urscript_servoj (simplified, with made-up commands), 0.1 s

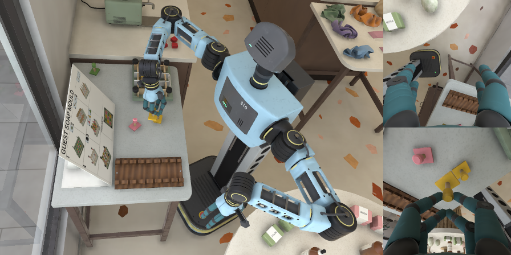R joints 96 83 -99 135 -79 78 32, 329 -228 988, -7 26 -96, -96 -30 -1, 14, tips 19 -13 130, 19 17 130, -19 3 130, -19 -8 130. L joints 95 84 -83 133 -82 98 46, 345 297 1049, 0 0 -100, 100 -5 0, 112, tips 19 66 131, 19 -66 131, -19 -66 131, -19 66 131. Torso joints 726. Base. Camera 746 455 2031, -40 -42 -81, -85 50 16
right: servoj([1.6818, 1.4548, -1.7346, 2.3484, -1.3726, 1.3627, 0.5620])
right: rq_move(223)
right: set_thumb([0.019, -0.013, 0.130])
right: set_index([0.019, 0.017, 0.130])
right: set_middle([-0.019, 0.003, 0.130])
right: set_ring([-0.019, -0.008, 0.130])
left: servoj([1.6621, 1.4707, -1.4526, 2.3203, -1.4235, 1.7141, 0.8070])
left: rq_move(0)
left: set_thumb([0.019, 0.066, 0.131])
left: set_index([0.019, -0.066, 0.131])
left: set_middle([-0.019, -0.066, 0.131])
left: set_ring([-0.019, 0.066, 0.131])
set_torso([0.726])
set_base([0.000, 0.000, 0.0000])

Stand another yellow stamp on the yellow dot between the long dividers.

right: servoj([1.7168, 1.7411, -1.7145, 2.3671, -1.3212, 1.5209, 0.2533])
right: rq_move(255)
right: set_thumb([0.019, -0.002, 0.125])
right: set_index([0.019, -0.001, 0.124])
right: set_middle([-0.019, -0.012, 0.121])
right: set_ring([-0.019, 0.009, 0.122])
left: servoj([1.6631, 1.4686, -1.4519, 2.3185, -1.4233, 1.7161, 0.8073])
set_base([0.000, 0.000, 0.0006])
